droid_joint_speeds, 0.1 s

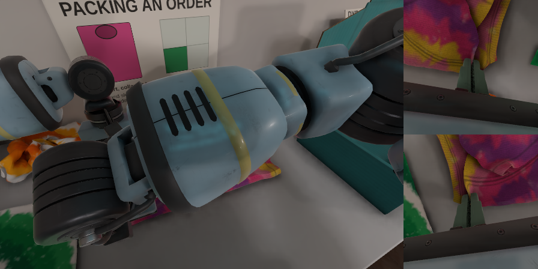R joints 144 -7 -99 106 -96 73 94, 396 140 19, 31 15 -94, 37 -93 -3, 3. L joints 127 40 -86 97 101 -95 -101, 521 182 17, -16 -8 -98, -35 94 -2, 3. Torso joints 257. Base. Head 0 42. Camera 242 -1 363, 74 0 -67, 0 -100 0

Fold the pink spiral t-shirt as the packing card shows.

[0.06, 0.08, 0.07, 0.04, 0.07, 0.04, -0.05, 0.99, 0.06, -0.04, 0.04, -0.01, 0.05, -0.07, 0.05, 1.00, 0.000, 0.000, 0.000, 0.00, 0.00, 0.00]
